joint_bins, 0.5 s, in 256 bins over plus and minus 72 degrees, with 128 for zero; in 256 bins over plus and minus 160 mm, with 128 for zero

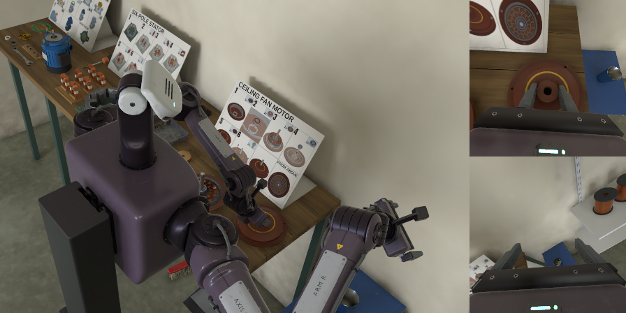R joints 81 112 -53 127 -60 -3 -39, 465 -461 426, 81 -9 -57, -34 -88 -33, 110. L joints 84 7 -117 94 -57 -45 -10, 501 -26 43, 60 -4 -80, -6 -100 0, 44. Torso joints 819. Base. Camera -364 -667 1266, 55 50 -67, 73 -68 9

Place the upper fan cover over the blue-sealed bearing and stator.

128 128 128 128 128 128 128 255 145 148 134 156 124 136 121 73 128 128 128 128
